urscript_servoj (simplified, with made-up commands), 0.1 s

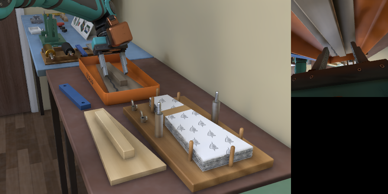R joints -55 32 75 -25 103 141, 589 590 37, 6 -64 -77, 100 9 0, 58. Camera 389 -408 389, 27 88 -40, 96 -29 0
servoj([-0.9572, 0.5622, 1.3175, -0.4388, 1.7982, 2.4549])
rq_move(122)

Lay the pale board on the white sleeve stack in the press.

servoj([-0.9523, 0.5282, 1.3029, -0.4461, 1.8389, 2.4295])
rq_move(120)
